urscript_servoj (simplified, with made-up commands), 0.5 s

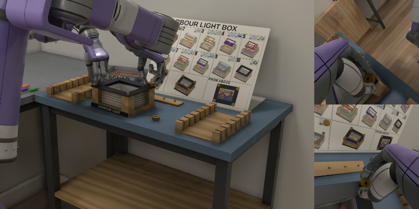R joints 91 4 -83 70 32 -96 103, 588 6 90, 0 0 -100, 77 -64 0, 19, tips 16 30 124, 24 63 125, 7 65 126, -10 41 58. L joints 69 37 -43 83 91 -91 -77, 477 156 91, 1 -1 -100, 32 95 0, 19, tips 16 -30 124, 23 -64 125, 6 -64 125, -10 -42 57. Torso joints 456. Base. Camera -526 -816 503, 77 55 -34, 59 -81 2
right: servoj([1.5931, 0.0757, -1.4419, 1.2156, 0.5574, -1.6821, 1.7929])
right: rq_move(206)
right: set_thumb([0.016, 0.030, 0.124])
right: set_index([0.024, 0.063, 0.125])
right: set_middle([0.007, 0.065, 0.126])
right: set_ring([-0.010, 0.041, 0.058])
left: servoj([1.2037, 0.6508, -0.7578, 1.4468, 1.5821, -1.5939, -1.3459])
left: rq_move(204)
left: set_thumb([0.016, -0.030, 0.124])
left: set_index([0.023, -0.064, 0.125])
left: set_middle([0.006, -0.064, 0.125])
left: set_ring([-0.010, -0.042, 0.057])
set_torso([0.456])
set_base([0.000, 0.000, 0.0000])

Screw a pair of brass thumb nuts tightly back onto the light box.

right: servoj([1.6473, 0.3946, -1.5315, 1.4794, 0.7878, -1.0178, 0.9015])
right: rq_move(192)
right: set_thumb([0.015, 0.029, 0.123])
right: set_index([0.024, 0.066, 0.125])
right: set_middle([0.007, 0.068, 0.125])
left: servoj([0.8949, 0.8226, -0.6161, 1.9401, 1.0516, -1.1540, -0.1534])
left: rq_move(192)
left: set_thumb([0.015, -0.028, 0.124])
left: set_index([0.023, -0.067, 0.125])
left: set_middle([0.006, -0.067, 0.125])
left: set_ring([-0.010, -0.041, 0.058])
